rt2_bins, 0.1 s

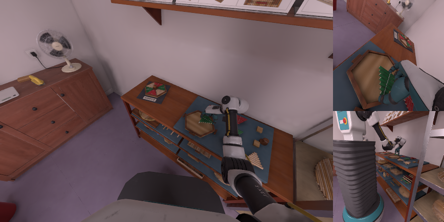R 547 -219 879, 0 -1 -100, 52 85 -1, 49, tips 15 4 125, 15 91 126, 6 45 62, -10 43 56, -22 42 51. Base. Camera 75 5 1495, 64 8 -76, 12 -99 0

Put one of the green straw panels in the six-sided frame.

0 128 148 128 129 128 150 166 128 128 128 128 128 128 128 128 128 128 128 128 128 128 128 128 128 128
